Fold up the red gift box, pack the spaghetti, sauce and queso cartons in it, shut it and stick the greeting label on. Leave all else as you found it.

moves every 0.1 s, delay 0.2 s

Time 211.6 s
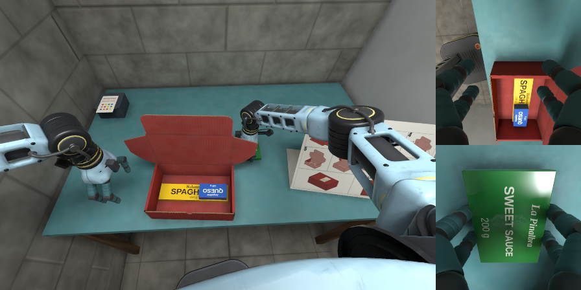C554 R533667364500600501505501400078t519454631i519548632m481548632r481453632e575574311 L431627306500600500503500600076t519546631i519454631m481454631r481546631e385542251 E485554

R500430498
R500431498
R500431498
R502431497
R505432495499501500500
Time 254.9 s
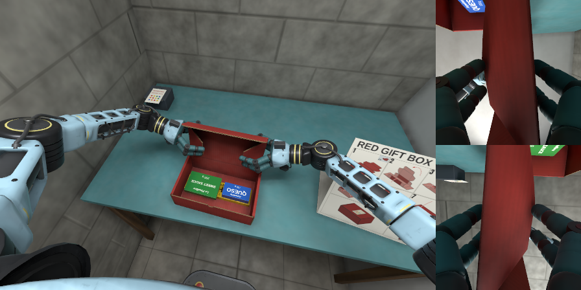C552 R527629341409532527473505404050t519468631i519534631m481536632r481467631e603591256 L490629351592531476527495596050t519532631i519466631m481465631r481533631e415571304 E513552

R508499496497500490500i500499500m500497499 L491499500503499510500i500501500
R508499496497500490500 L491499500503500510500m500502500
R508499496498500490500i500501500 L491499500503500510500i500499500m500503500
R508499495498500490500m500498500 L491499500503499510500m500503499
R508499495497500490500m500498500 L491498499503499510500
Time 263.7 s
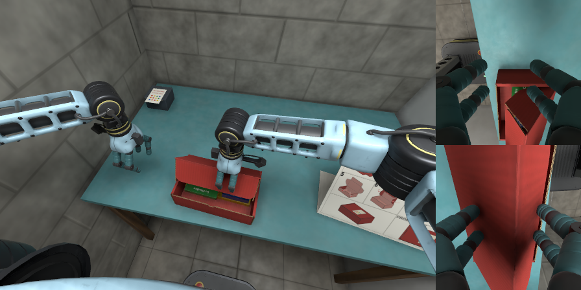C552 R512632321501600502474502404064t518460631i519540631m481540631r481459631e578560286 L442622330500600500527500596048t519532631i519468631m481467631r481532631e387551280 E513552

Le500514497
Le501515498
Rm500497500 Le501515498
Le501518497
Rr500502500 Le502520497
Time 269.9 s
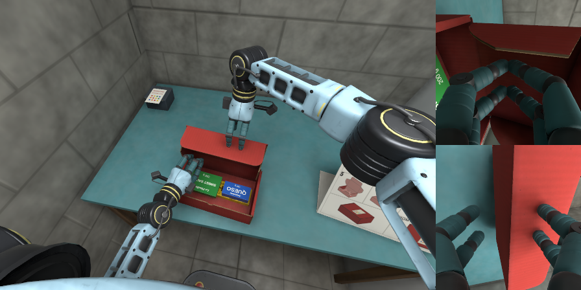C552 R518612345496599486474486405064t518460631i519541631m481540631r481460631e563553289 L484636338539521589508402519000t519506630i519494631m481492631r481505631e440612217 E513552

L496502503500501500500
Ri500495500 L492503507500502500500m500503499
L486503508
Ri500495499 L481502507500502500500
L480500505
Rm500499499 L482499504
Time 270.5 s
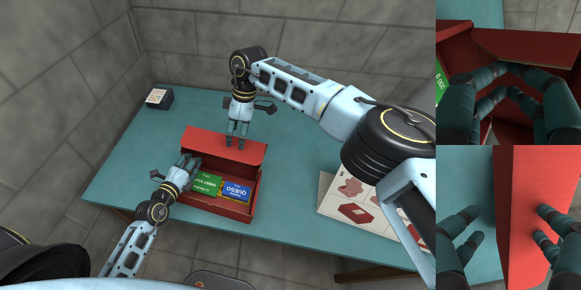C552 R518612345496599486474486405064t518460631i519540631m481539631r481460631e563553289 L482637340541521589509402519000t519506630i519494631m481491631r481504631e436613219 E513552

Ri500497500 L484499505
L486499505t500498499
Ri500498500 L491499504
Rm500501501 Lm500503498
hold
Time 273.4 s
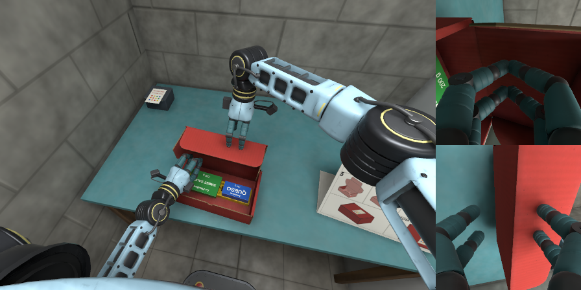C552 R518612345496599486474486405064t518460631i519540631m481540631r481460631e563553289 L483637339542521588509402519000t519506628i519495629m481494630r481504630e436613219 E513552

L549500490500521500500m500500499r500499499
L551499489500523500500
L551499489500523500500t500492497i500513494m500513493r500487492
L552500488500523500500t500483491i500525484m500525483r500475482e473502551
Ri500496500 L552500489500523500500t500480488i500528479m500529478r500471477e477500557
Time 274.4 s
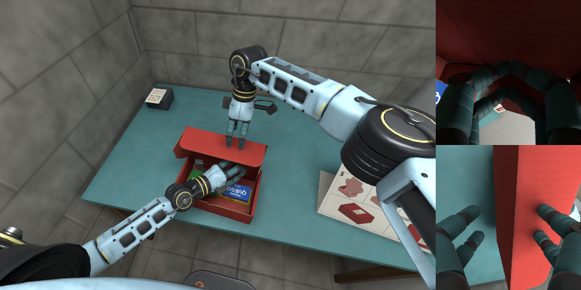C552 R518612345496599486474486405064t518460631i519540631m481540631r481460631e563553289 L524637331583520553517402510000t519507629i519496628m481493628r481504629e421615250 E513552

L518499491
L512499493t500492496i500512494m500513494r500488493
L507500497t500482491i500524485m500525485r500475484
Lt500480489i500528481m500529481r500472480
Ri500496499 Lt500487493i500519488m500520488r500480487
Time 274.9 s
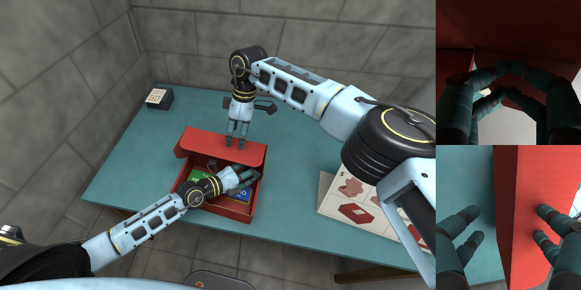C552 R518612345496599486474486405063t518460631i519540631m481540631r481460631e563553289 L533637328586521546518402510000t519507628i519496627m481493628r481504627e426616256 E513552

L501499499t500494497i500510494m500511494r500489494
Lt500501501i500501500m500502500r500499500
Lt500504502i500496502m500497502r500503502
Ri500498500
Rm500499499
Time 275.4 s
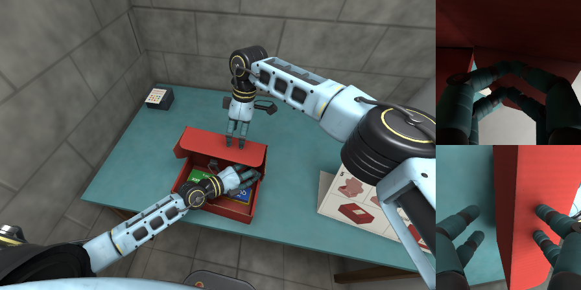C552 R518612345496599486474486405062t518460631i519538630m481540631r481460631e563553289 L533637328586521546519402510000t519508629i519495628m481492628r481505628e426616256 E513552

Ri500499500 Lt500491496i500513493m500514493r500487493
Ri500499501 Lt500482490i500525483m500526483r500474483
Ri500499501 Lt500481489i500527481m500528480r500473480
Ri500499501 Lt500488494i500517490m500519489r500482488
Rm500500501 Lt500495498i500508496m500509495r500491495
Lt500502501i500498501m500499500r500501500
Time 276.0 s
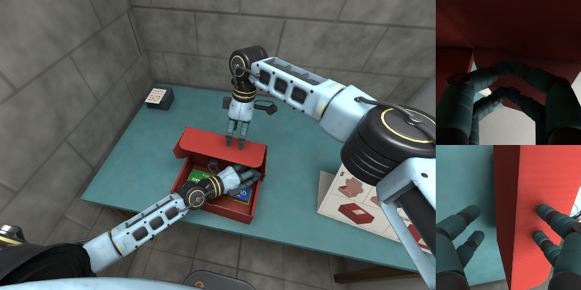C552 R518612345496599486474486405064t518460631i519540631m481539630r481460631e563553289 L533637328586521546518402510000t519507628i519497627m481494628r481503628e426616255 E513552

Rm500500501 Lt500504501i500496501m500497501r500503501
Lt500503501i500496501
Ri500496500 Lt500501500i500499500m500501500r500499500
Lt500490495i500514493m500515492r500485492
Lt500481490i500526483m500527483r500474482
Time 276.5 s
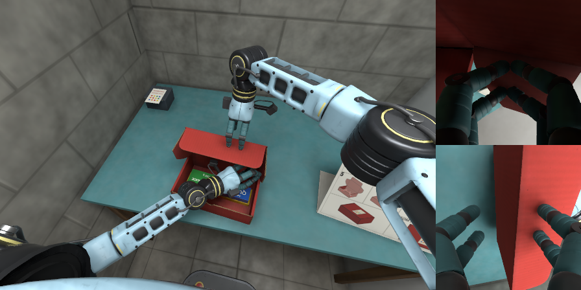C552 R518612345496599486474486405065t518460631i519541631m481540631r481460631e563553289 L533637328586521546518402510001t519510629i519493628m481491629r481506629e426616255 E513552

Ri500496500 Lt500481489i500527481m500528480r500472480
Lt500488494i500518489m500520488r500480488
Lt500494497i500509495m500511494r500489494
Ri500496500 Lt500501501i500500501m500501500r500499500
Rm500499500 L495500501t500504502i500495502m500497501r500503501
L485500505r500503501
Ri500496500 L479500507t500499500i500501499m500503499r500498499
L483499506t500488494i500516491m500517491r500483490
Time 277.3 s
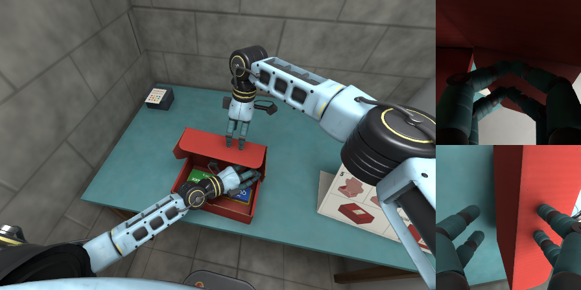C552 R518612345496599486474486405064t518460631i519540631m481540631r481460631e563553289 L533637328586521546518402510000t519509629i519495628m481492628r481505628e426616256 E513552

Lt500480488i500528481m500528481r500472480
Ri500496500 Lt500483490i500524484m500525483r500475482
Lt500491495i500514491m500516490r500484490
Lt500497499i500505498m500507497r500493497
Ri500496500 Lt500504502i500496502m500497502r500503502
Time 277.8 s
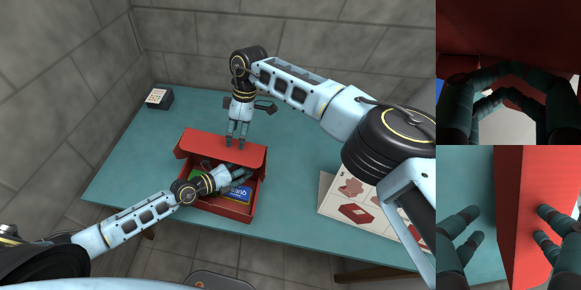C552 R518612345496599486474486405064t518460631i519540631m481540631r481460631e563553289 L527637330586521546518402510000t519507628i519497627m481494627r481504627e419612259 E513552

Lt500504502i500495502
Lm500498501
Lt500495498i500507497m500507496r500493496
Lt500485492i500521488m500521487r500480487
Rm500499499 Lt500479488i500529480m500528480r500472479
Lt500483490i500523484m500524483r500476482
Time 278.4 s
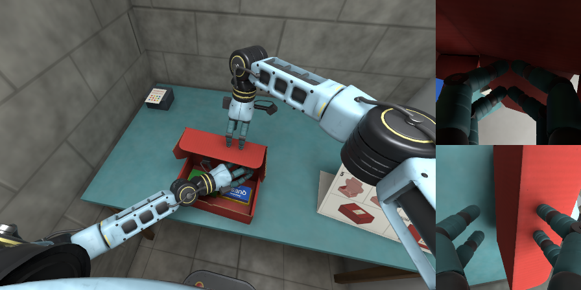C552 R518612345496599486474486405064t518460631i519540631m481540631r481460631e563553289 L527637330586521546518402510000t519510629i519494628m481491629r481506629e419612260 E513552

Lt500490495i500514491m500515491r500485490
Rm500499500 Lt500497499i500505497m500506497r500494497
Rm500500501 Lt500503502i500495502m500496502r500504502
Lt500503502m500496502r500504502
hold
Lt500498499i500503499m500504499r500496499
Lt500488494i500517491m500518491r500482490
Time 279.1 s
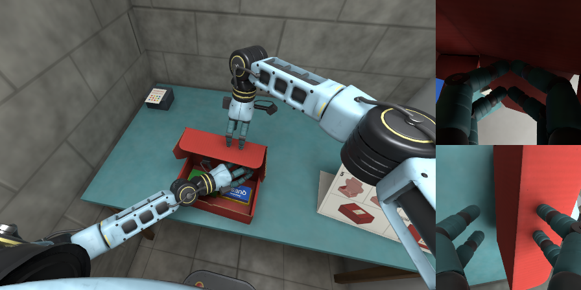C552 R518612345496599486474486405064t518460631i519540631m481540631r481460631e563553289 L527637330586521546518402510000t519510630i519493628m481490629r481507629e419612260 E513552

Lt500480488i500528481m500529481r500471480
Lt500483490i500524484m500526483r500475482
Lt500490495i500515491m500517490r500483490
Lt500497499i500506497m500508496r500493496
Lt500503502i500496502m500498501r500502501
Lt500503501m500497501r500503501
hold
Lt500497499i500503499m500503499r500497499
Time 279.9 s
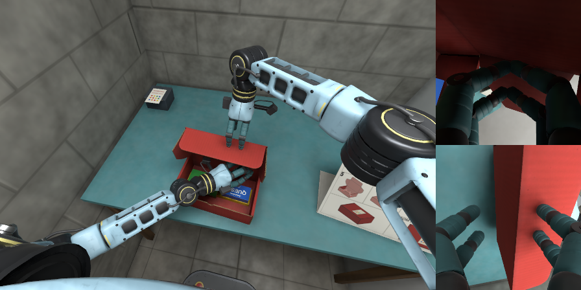C552 R518612345496599486474486405064t518460631i519540631m481540631r481460631e563553289 L527637330586521546518402510000t519509629i519495628m481492628r481505628e419612259 E513552

Lt500488494i500517490m500518490r500483490
Lt500480489i500528481m500529481r500472480
Lt500483490i500525483m500526483r500475482
Lt500490495i500516491m500516491r500483490
Lt500496499i500506497m500507497r500493497
Lt500503502i500496502m500497502r500502502
Rm500500499 Lt500503501m500497501r500503501
Li500497501
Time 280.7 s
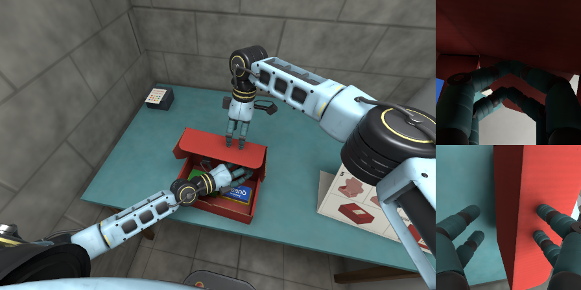C552 R518612345496599486474486405064t518460631i519540631m481540631r481460631e563553289 L527637330586521546518402510000t519507628i519496628m481493628r481504628e419612259 E513552

Lt500498499i500504498m500503498r500497498
Lt500488494i500517490m500517490r500482490
Rm500500501 Lt500480489i500528481m500528481r500472480
Lt500483491i500524484m500525484r500476483
L491499494500499500500t500487493i500519487m500520487r500481487
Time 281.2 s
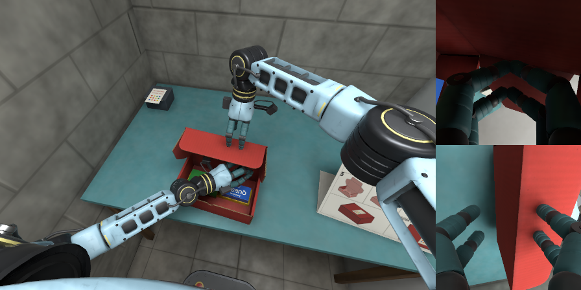C552 R518612345496599486474486405064t518460631i519540631m481540630r481460631e563553289 L527637330586521546518402510000t519507628i519496627m481493627r481504627e419612259 E513552

L474497485500495500500t500500499i500503497m500504497r500498497
L458496477500492500500t500515503i500483503m500485503r500518503
Ri500495500 L448495474500489500500t500520503i500476504m500478504r500525504
R500497498 L444495479500488501500i500479504m500481504r500521504
R500490497 L442496488499486502500t500507501i500489502m500490502r500511502
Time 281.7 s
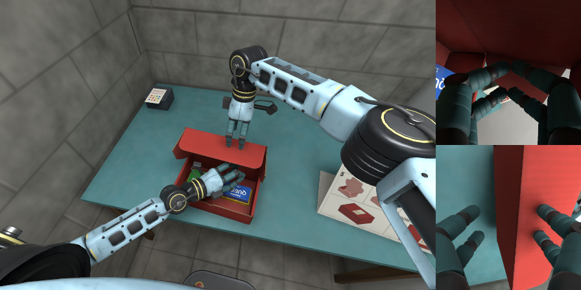C552 R518612345496599486474486405064t518460631i519540631m481540631r481460631e563553289 L518637326584521551518402511008t519515630i519490628m481488628r481511628e415611252 E513552

R500484495 L441497498498484503500t500501500i500497500m500497500r500503500
R499480492500501500500i500498500 L441498505497482503500t500499500m500501500r500499500
R498479489500502500500i500502500 L440498508497482504500t500498500i500501500
R497480487500503500500i500504500 L440498509496482504500m500502500r500498500
R498484488 L440497511494483506500i500501500e515494463
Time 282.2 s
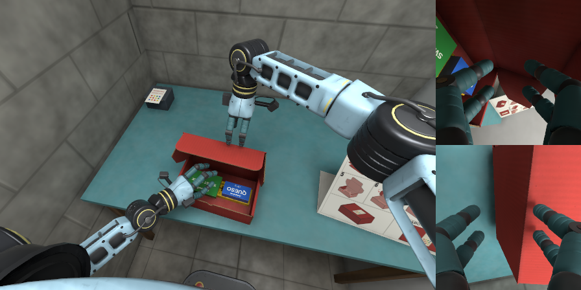C552 R518607343496599486473486405060t518460631i519536631m481540631r481460631e565551289 L493635323570526566518403518034t519525631i519475631m481474631r481526631e407605231 E513552

L440496512491484508500t500499500i500501500
R500496496 L442495513487487510500i500501500m500501500r500499500
L445494513484489511500m500501500r500499500
L448493513483491511500i500501500m500501500
L450493513482492511500t500499500i500501500m500501500r500499500
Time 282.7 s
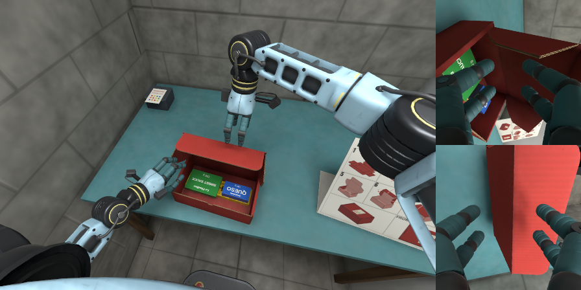C552 R517602341496599487471486405063t518460631i519540631m481540631r481460631e568549289 L468634329552540575522409534031t519523631i519476631m481476631r481524631e412602217 E513552

L451492513482493511500m500501500r500499500
L452492513482493512500
L460493511485494510500
L475495506
hold
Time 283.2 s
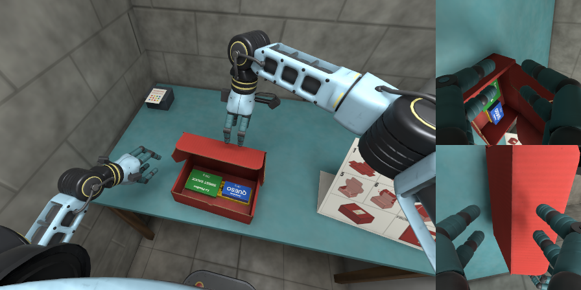C552 R517602341496599486471486405063t518460631i519540631m481540631r481460631e568549289 L447632334537565566531424558029t519523631i519477631m481477631r481523631e410604222 E513552

hold
hold
L501499499
hold
hold
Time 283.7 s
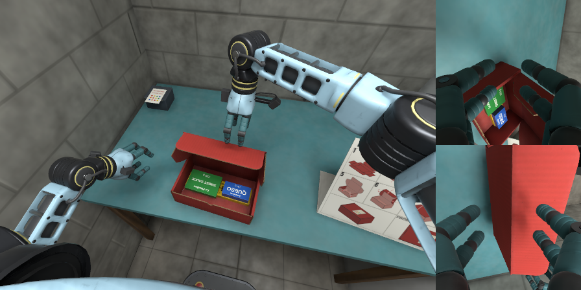C552 R517602341496599486471486405063t518460631i519540631m481540631r481460631e568549289 L442631336533570563532429562029t519523631i519477631m481477631r481523631e408604227 E513552

R499505493
R498511487
R497516482
R497518481
R497518484
R497518487
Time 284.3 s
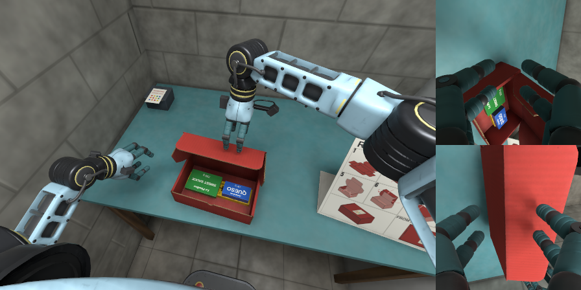C552 R516606337496599487471486405063t518460631i519540631m481540631r481460631e570550288 L442631336533570563532429562029t519523631i519477631m481477631r481523631e408604227 E513552

R498517489
R498518491
R499522491
R499526492498501501500
R499527491497501501500
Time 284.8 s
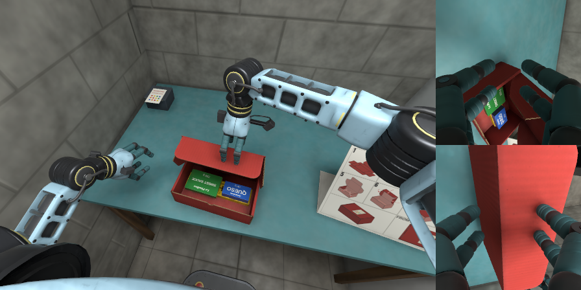C552 R515614332496599486471486405064t518460631i519540631m481541631r481460631e573553288 L442631336533570563532429562029t519523631i519477631m481477631r481523631e408604227 E513552

R498525490496500501500m500499499
R499516493497500501500
hold
R500503498m500499500
Rt501501500i500499500
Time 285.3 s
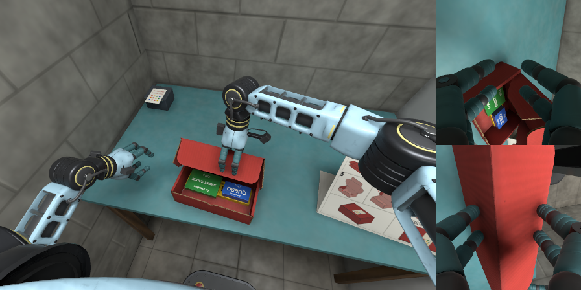C552 R514623329495598482471481406065t518459631i519540631m481540630r481459631e573559288 L442631336533570563532429562029t519523631i519477631m481477631r481523631e408604227 E513552

Rm500498501
hold
R500503496r500502500
R499507493
R499510490502500500500t500502500
